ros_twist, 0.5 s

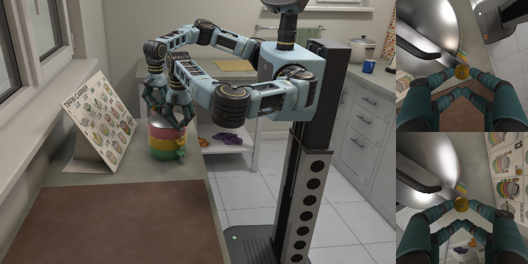R 524 -85 175, 0 0 -100, 93 -38 0, 21, tips 18 -19 130, 19 18 131, -19 6 127, -19 -6 127. L 435 110 175, 0 0 -100, -93 38 0, 21, tips 18 18 130, 19 -19 131, -19 -6 127, -19 6 127. Base. Camera 441 1114 636, -7 -90 -44, -100 6 2

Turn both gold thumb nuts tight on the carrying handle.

right_twist: {linear: {x: 0.035, y: 0.012, z: 0.000}, angular: {x: 0.00, y: 0.01, z: 2.23}}
right_gripper: {position: 0.024}
right_thumb: {thumb_x: 0.000, thumb_y: -0.002, thumb_z: 0.000}
right_index: {index_x: 0.000, index_y: 0.007, index_z: 0.000}
right_middle: {middle_x: 0.000, middle_y: 0.004, middle_z: 0.002}
right_ring: {ring_x: 0.000, ring_y: -0.004, ring_z: 0.002}
left_twist: {linear: {x: -0.034, y: -0.013, z: 0.000}, angular: {x: 0.00, y: 0.01, z: 2.21}}
left_gripper: {position: 0.025}
left_thumb: {thumb_x: 0.000, thumb_y: 0.005, thumb_z: 0.003}
left_index: {index_x: 0.000, index_y: -0.006, index_z: 0.000}
left_middle: {middle_x: 0.000, middle_y: -0.007, middle_z: 0.001}
left_ring: {ring_x: 0.000, ring_y: 0.007, ring_z: 0.001}
cmd_vel: {linear: {x: 0.000, y: 0.000}, angular: {z: 0.000}}
